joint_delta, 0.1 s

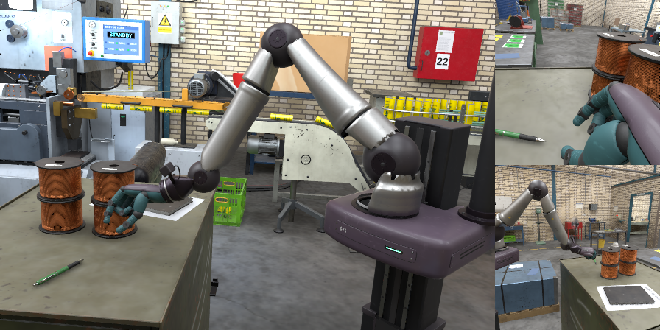R joints 75 52 22 106 -11 -37 25, 453 -462 1129, 63 -9 -78, 24 -93 29, 17, tips 15 25 124, 15 69 126, 6 43 74, -10 40 66, -22 39 60. Torso joints 923. Camera 932 505 1564, -65 -71 -26, -74 67 6

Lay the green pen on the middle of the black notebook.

R450546526371506663524501t500500500i501500499m500500500r500500500l500500500
